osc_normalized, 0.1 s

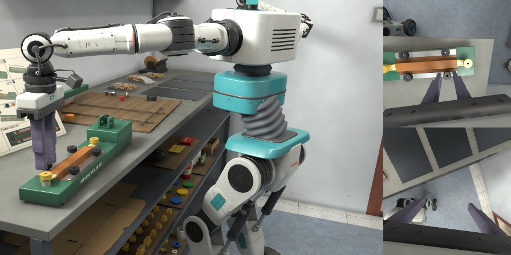R 360 -399 198, 0 0 -100, -13 -99 0, 128. L 107 784 64, 0 0 -100, -53 85 0, 33. Base. Camera -666 1231 428, 59 -75 -30, -77 -63 5

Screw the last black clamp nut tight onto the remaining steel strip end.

[0.000, 0.000, 0.000, 0.000, 0.000, 0.000, -1.00, 0.002, 0.000, -0.002, -0.001, -0.001, 0.048, 1.00, 0.000, 0.000, 0.000]
